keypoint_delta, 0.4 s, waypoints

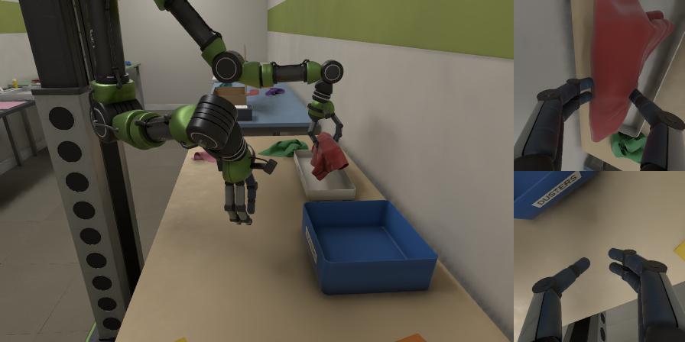R -22 372 615, 14 99 -3, -35 2 -94, 26, tips 0 -22 145, 12 21 146, -12 21 147. L 265 368 1120, 38 93 1, -93 38 -1, 50, tips 0 50 145, 12 -16 147, -12 -17 147. Base. Camera 524, 0 40 91, 100 0 0

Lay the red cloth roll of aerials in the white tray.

R500500500498500495501500504t500500500i500500500m500500500 L500500499513494501487505501t500488500i500508497m500509497 B509503499
